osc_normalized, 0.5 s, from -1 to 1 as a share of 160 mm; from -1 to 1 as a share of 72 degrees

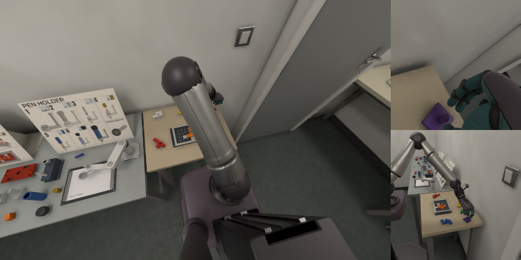R 571 -110 53, 0 0 -100, 55 -83 0, 24, tips 15 27 124, 24 67 125, 6 67 126, -10 40 66, -21 39 59. Camera 10 139 714, 51 -11 -85, -22 -98 0

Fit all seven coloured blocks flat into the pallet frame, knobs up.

[-0.001, 0.006, -0.037, 0.000, 0.000, 0.000, 0.59, 0.002, 0.025, -0.004, -0.006, -0.021, -0.004, 0.000, -0.018, -0.006, 0.000, 0.000, 0.000, 0.000, 0.000, 0.000]
